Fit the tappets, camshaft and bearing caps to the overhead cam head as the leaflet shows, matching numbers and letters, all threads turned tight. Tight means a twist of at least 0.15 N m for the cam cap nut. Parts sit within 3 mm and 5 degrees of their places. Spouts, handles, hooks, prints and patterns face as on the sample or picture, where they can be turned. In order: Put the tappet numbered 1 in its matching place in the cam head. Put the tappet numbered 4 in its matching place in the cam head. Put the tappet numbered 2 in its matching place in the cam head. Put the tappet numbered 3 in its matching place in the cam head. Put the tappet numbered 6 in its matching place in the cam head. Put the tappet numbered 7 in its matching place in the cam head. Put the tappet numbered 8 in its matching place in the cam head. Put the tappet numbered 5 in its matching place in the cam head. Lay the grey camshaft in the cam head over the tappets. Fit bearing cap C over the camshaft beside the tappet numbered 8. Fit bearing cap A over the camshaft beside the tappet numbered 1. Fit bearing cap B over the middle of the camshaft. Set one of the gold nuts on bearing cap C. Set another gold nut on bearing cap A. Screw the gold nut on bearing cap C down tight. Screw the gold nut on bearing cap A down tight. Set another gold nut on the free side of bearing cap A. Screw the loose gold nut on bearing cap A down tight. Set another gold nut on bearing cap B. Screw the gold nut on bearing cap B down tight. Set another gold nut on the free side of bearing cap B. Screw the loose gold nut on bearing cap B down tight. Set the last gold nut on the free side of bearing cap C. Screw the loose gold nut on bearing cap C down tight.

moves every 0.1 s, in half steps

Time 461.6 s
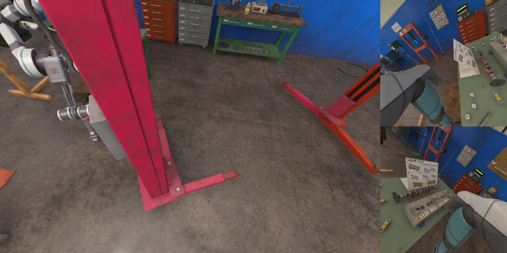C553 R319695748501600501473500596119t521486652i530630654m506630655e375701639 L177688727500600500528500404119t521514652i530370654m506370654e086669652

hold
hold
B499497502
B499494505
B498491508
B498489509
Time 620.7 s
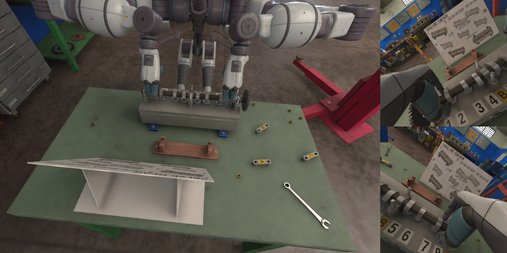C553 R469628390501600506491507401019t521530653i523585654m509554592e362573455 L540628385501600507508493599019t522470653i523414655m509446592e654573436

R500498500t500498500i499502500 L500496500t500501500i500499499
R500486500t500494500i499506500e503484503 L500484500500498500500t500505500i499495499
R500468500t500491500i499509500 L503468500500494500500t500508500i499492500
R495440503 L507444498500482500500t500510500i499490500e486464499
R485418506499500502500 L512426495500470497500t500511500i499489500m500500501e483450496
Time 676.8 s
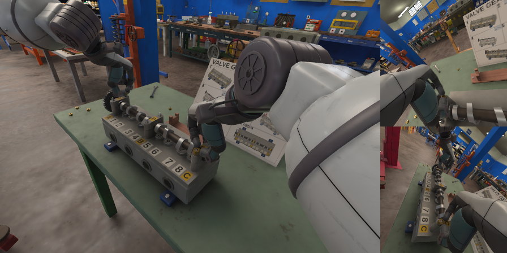C535 R508571326500600500459500591003t524541633i526575635m509554593e547533195 L441570394499600500480500402000t525457633i528429635m509444579e328518408

R489500509e501490512 L500502498t500499499i500501499
R474500500e500490506 L500502500t500501500i501500500
R465500486t500501500e500498494 L498502500i501500500e498496498
R476500474 L490502501t500501500i500499500e488498497
R498500472t505506499 L482502503t501501500e480502497
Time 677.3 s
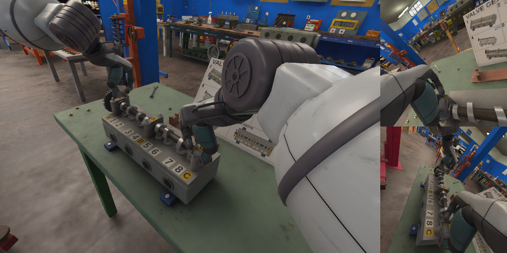C535 R504571323500600500459500591004t523540634i526575635m509554593e547532194 L440571394499600500480500402003t525459633i528427635m509444579e327518408

R523500489 L486504503t500502500i499498500
R537500510t501501500 Lt500501500
R529502518 L502502500i500498500m500501505
R511502517t499499500 Lt500499500i500499500m500500507
R497500510 Lm500500507
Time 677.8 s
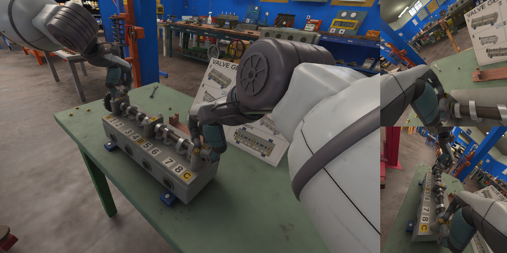C535 R509571325500600500459500591003t524542633i526575635m509554593e547533194 L439571395499600500480500402004t525459633i527425635m509444584e325519408

Lt499499500m500500507
Lm500501506
Lm500501505
Lm500501503
R497500508 L498500494498500500500i499499500
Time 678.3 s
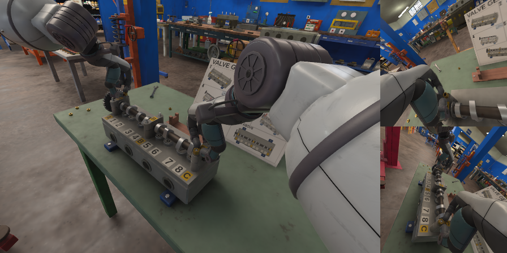C535 R508571326500600500459500591003t524541633i526575635m509554593e547532195 L438571395499600500480500402003t524459633i527425635m509446592e325519408

R491500511 L499500486m500500501
R476500500 L517500485
R465500486 L537502490
R476502472t504503499 L534500506
R498502472t506506499 L515500521500500500500i500503499
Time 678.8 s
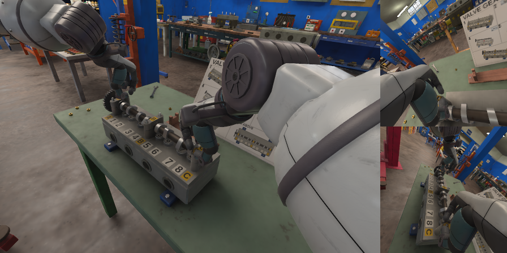C535 R504571323500600500459500591004t523540633i526575635m509554593e547533194 L444571394499600499480499402004t524459633i526424635m509445592e331518409

R523500489e495498482 L482498525i500501500e470504496
R533498512t501501500 L461500515e456504491
R524500526t499500500 L466502498e464502494
R500502528t499499500 L487504481t498496498
R475502510 L518502477t500499499
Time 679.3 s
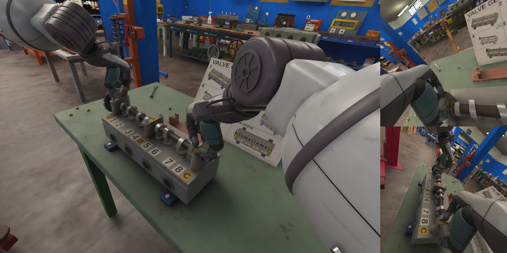C535 R507571327500600500459500591005t523539634i526575635m509554593e547532196 L439571393500600499480499402003t524459633i526424635m509445593e325519408

R465500488 L537500484
R476500474t503504499 L532500504
R498500472t505506499 L513498523
R523500489 L480498527
R535500512t501500500 L461500513e456504491
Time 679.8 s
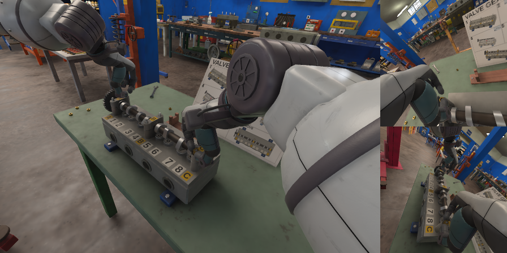C535 R506571322500600500459500591003t525542633i526578636m509554593e547532192 L441571396499600499480499402007t527462634i526424635m509445593e329519409

R526502526t500499500 L466502496t497497499
R500502528 L487504481t498496499
R475500510 L518502477t499499500
R465500490 L537500486
R476500474 L532498506t500501500
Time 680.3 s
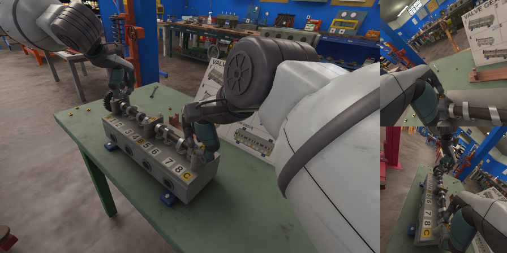C535 R504571325500600500459500591007t522537634i526575635m509554593e548532196 L443571392499600499480499402004t524459633i526424636m509445593e330518409

R498500472t504506499 L513498521
R523500489t502504499 L482500525e474500494
R533500512t500501500e500498502 L463502514
R524502526e505492520 L466502498t498497499
R500500528e506492524 L485502481t498496499
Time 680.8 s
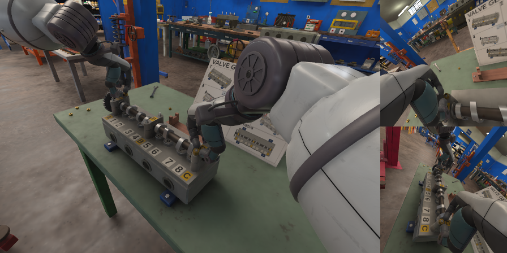C535 R508571326500600500459500591003t524542634i526576636m509554593e547532194 L438571395500600499480499402004t524460633i526424635m509445593e325518408

R475500510e503492516 L516502477t500498500
R465500490 L537500484
R476500474 L532498504
R498500472t505505498 L513500521t500501500
R523500489 L482500525
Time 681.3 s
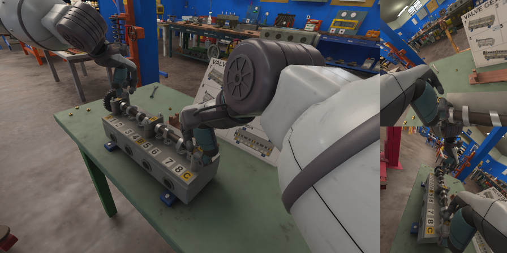C535 R504571322500600500459500591004t524541633i526576636m509554593e547532192 L443571395499600499480499402005t525460634i526424635m509445593e331518409

R535500510t501501499 L463500516
R529502520 L466502498t498497499
R509502519 L487502481t498496499
Rt499499501 L518500475
L537500484t500499500e546484505
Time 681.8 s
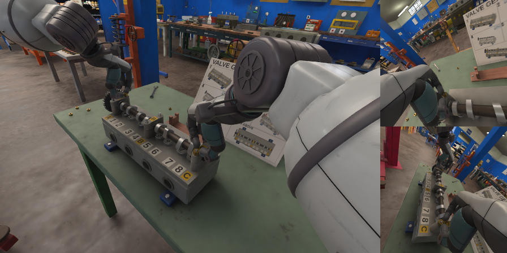C535 R508571325500600500459500591003t525541633i526575635m509554593e547533195 L441571393500600499480499402004t524458633i526422636m509445593e327519408

L532500506t501500500
L515500521
L484500525t500501500
L461500513
L464500496
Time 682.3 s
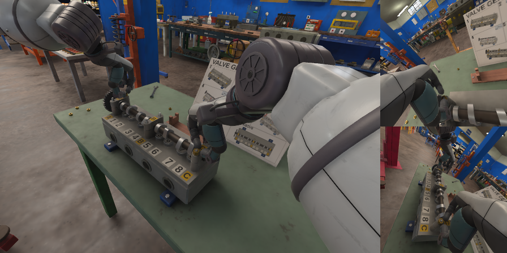C535 R509571325500600500459500591003t524541634i526575635m509554593e547533194 L439571395499600499480499402006t525461634i526424635m509445593e327519408

L483502481t497496499
L515502479
L537502486e544486505
L534500506
L517500521
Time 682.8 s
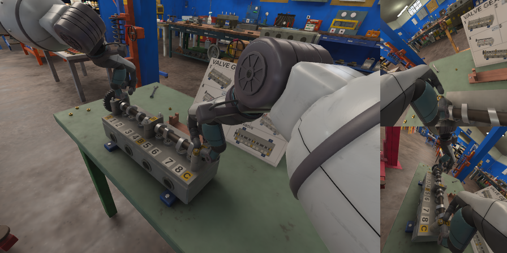C535 R509571325500600500459500591003t524541634i526575635m509554593e547533195 L444571394499600499480499402003t524458633i526424635m509445593e331517409

L484500523
L461500515
L466500504
L482502495t498496498
hold
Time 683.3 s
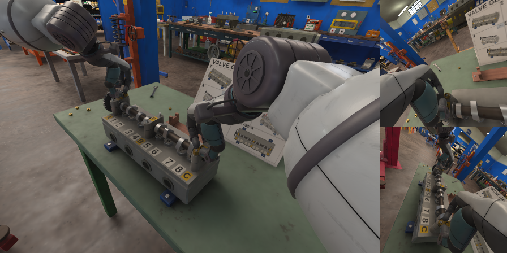C535 R508571326500600500459500591003t524541634i526575635m509554593e547533195 L438571395500600499480499402003t524458633i526424635m509445593e325519408

R502502500 L502500496
Lt500501500
hold
L498500500
hold
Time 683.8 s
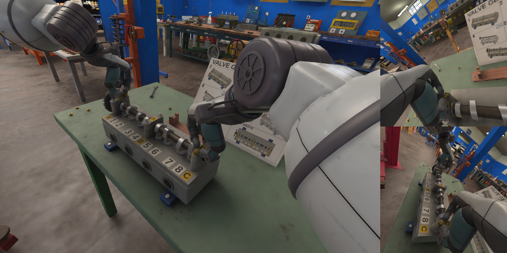C535 R508571325500600500459500591003t524541634i526575635m509554593e547533195 L438571395499600499480499402004t524459633i526424635m509445593e325519408

R500500504 L500500496
R495500510 L499500488
R484500507 L509502485
R468500494 L529502488e536486504
R469500480t502502499 L536500498
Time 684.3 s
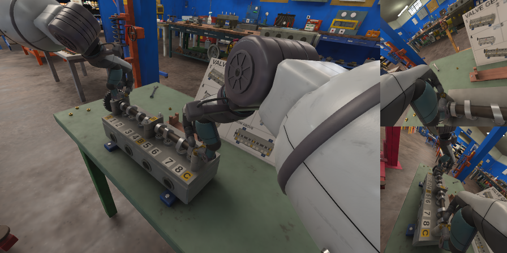C535 R504571326500600500459500591008t519536635i526575635m509554593e548532196 L442571393500600499480499402005t524459633i526423636m509445593e328518408

R488500469t505505498 L525500514
R512500477t505506498 L498500526
R532500500t501502499e497498490 L470500522
R533500520 L462500505
R512502531 L475502486t498496499
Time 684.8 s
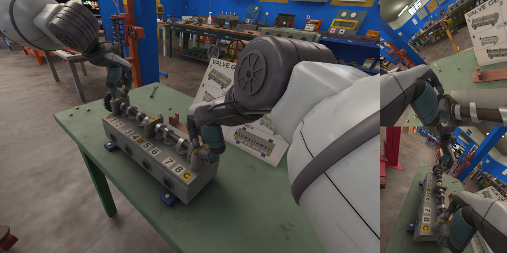C535 R508571325500600500459500591003t525542633i526576636m509554593e547532193 L438571395499600499480499402005t524460633i526424635m509445593e325518408

R487504521 L501502478
R466500500t500499501 L529500480
R469500480 L536500496
R486500469t504505499 L525500516
R512500477t503505499 L496500526
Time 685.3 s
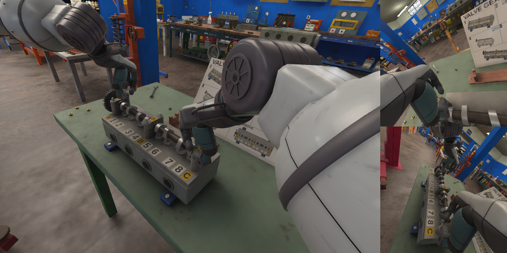C535 R504571322500600500459500591003t524541633i526575635m509554593e547532193 L444571395499600499480499402004t524459633i526424635m509445593e331518409

R534500500t501502500 L469500520e460502491
R533500522t500499500 L462500505
R516502533t499499500e506486530 L475502488e474500494
R488502525 L503502478
R466500502 L530500478
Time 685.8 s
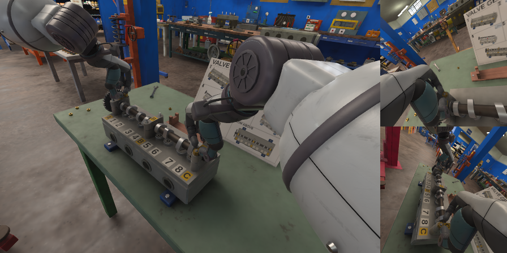C535 R506571327500600500459500591007t521538634i526575635m509554593e548532196 L440572393499600499480499402004t524459633i526423636m509445593e326518408

R467498478 L536498494
R486500465t505505498 L523500514
R510500475500500500500t506506498 L496500526
R532500500t502502500 L469500520
R533500516 L462500505t498499500
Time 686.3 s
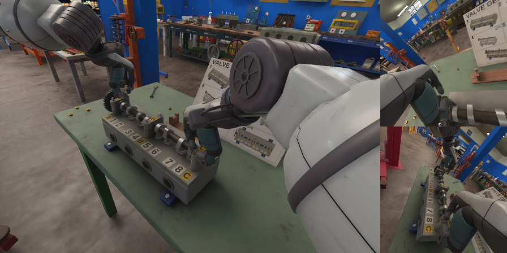C535 R507571323500600500459500591004t525542633i526578636m509554593e547533192 L440571396499600499480499402006t526461634i526424635m509445593e328519408

R517502519 L475502488t497497499e476496494
R497502512t499499500i500497499 L503502478
R484500499i500499500 L530500478
R482502493500484500500 L536502494
R490502497500456500500 L527500516
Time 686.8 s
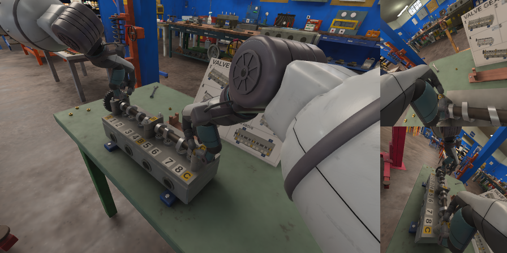C535 R505571324500600500451500587003t524541633i527575636m509554593e547532195 L443571393499600499480499402004t524459633i526424636m509445593e330518409

R498504502500436500500e511504541 L500500526i500503499
R500502504500428502500 L470500522i500501500
R498498502500428502500 L461500509
R496500502498428500500e512504569 L474502498e474498494
R498502504498428500500 L490502493t499497499
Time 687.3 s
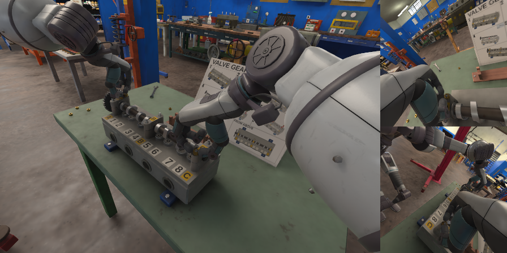C535 R505571324501600500408500540003t524541633i526575636m509554593e550534208 L438571395500600499480499402003t524459633i527425635m509445593e325519408

R500500502498428502500 Lt500499500
R500502500498444502500e504498562
R500500502498470500500t500501500 Le500500500
R498498500 L498500498
hold
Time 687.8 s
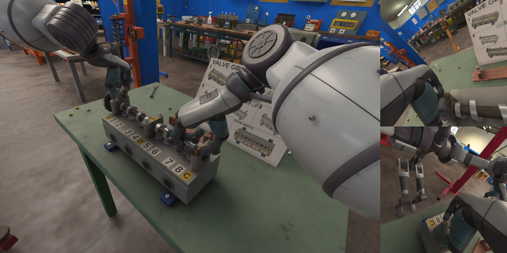C535 R505571324500600500400500508003t524541633i526575636m509554593e551536220 L438571395499600499480499402002t524458633i527425636m509445593e325519408

Lt500501500
hold
Ri500498500
Ri500495500 L499500492
L501500486
Ri500499500 L519500485
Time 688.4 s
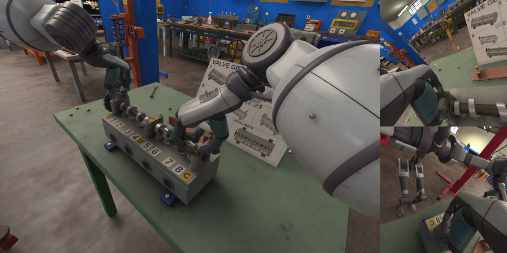C535 R505571324500600499400500508002t524541633i527572636m509554593e551536220 L438571393499600499480499402003t524459633i526425636m509445593e325519408

Rt501509496i501493495m500500498 L537500490
Rt502517492i503486491m500499496 L534500506
R502502500500506500500t503522488i504482488 L517502521
R500502500500532500500m500500496e496490466 L484500525
R502502500500560500500t503521489i504480488m500500496 L463500514
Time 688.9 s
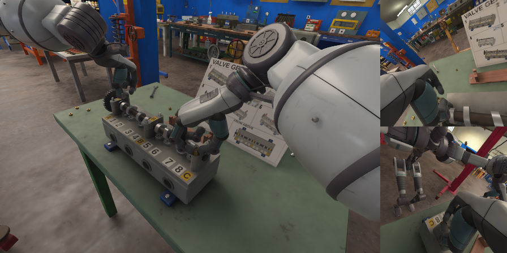C535 R505571324500600499402500517000t524543633i527572635m509553588e551535218 L443571395499600499480499402007t526462634i526425636m509445593e329518408

R502502498500574498500m500500496 L466500496
R502502498500576500500m500500496 L483506479t498495499
R502502500502576500500m500500496e489492425 L516500477t499498500
R502502500502576500500 L537500486e546492505
R502502500502576500500t507521488m500500497 L534500508t500501500
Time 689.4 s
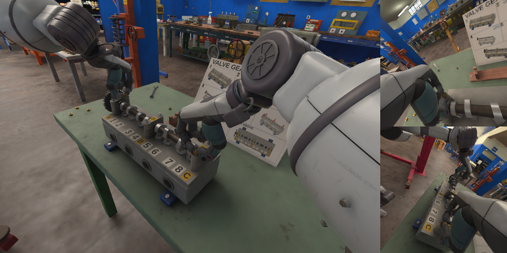C535 R505571324500600499435501576000t520543633i528570635m509554582e548533199 L441572392500600499480499402004t524458634i526422637m509445593e329518409

R502502498502576500500 L517498523
R500502498500576500500i503482489m500501498 L484502523
R500502500500570500500 L465500516
R500502500502544498500m500502499 L468500504t498497499
R500502500502518498500 L484502495
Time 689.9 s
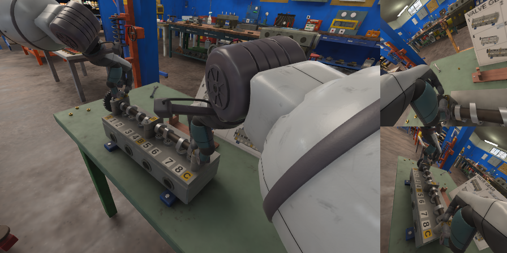C535 R506571324500600500489500599000t520543633i527571635m509555580e546531192 L439571396499600499480499402005t524460634i526425636m509445593e325519408

R500502500500504500500 L499502492
hold
L500500500
hold
hold
